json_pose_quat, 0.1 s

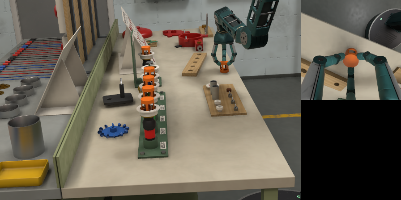R 240 -439 52, 0 0 -100, 7 100 0, 34, tips 0 -26 151, 22 13 151, -21 12 151. Base. Camera 346 1665 668, 11 -93 -35, -99 -9 -7
{"arm": {"position": [0.240, -0.439, 0.052], "rotation": [0.001, -0.036, -0.999, -0.001], "gripper": 0.034, "thumb": [0.000, -0.026, 0.151], "index": [0.022, 0.013, 0.151], "middle": [-0.021, 0.012, 0.151]}, "base": [0.000, 0.000, 0.000]}

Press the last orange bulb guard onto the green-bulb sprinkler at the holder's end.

{"arm": {"position": [0.240, -0.439, 0.055], "gripper": 0.019, "thumb": [0.000, 0.001, 0.138], "index": [-0.011, -0.006, 0.130], "middle": [0.011, -0.006, 0.129]}}
